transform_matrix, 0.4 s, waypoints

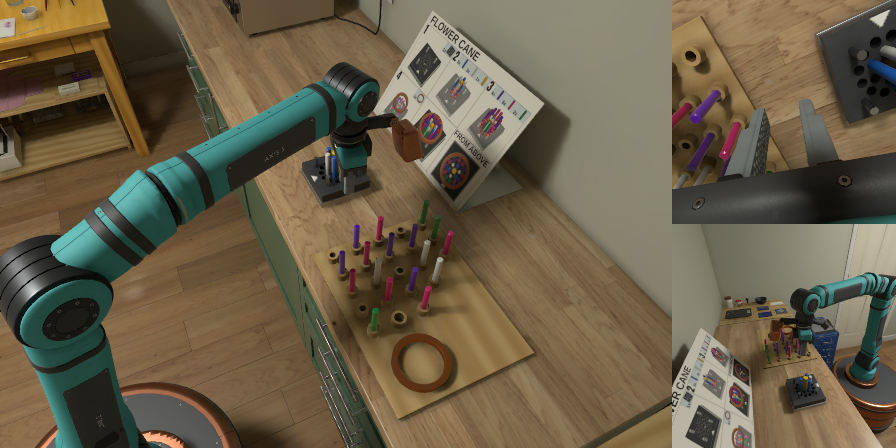R 640 333 130, 0 1 -100, 0 100 1, 28. Camera 444 -363 861, 15 62 -77, 97 -24 0
matrix: -1.000 0.000 -0.004 0.640 0.000 1.000 0.012 0.333 0.004 0.012 -1.000 0.130; gripper: 0.028

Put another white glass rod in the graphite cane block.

matrix: -1.000 0.000 0.002 0.653 0.000 1.000 0.000 0.178 -0.002 0.000 -1.000 0.125
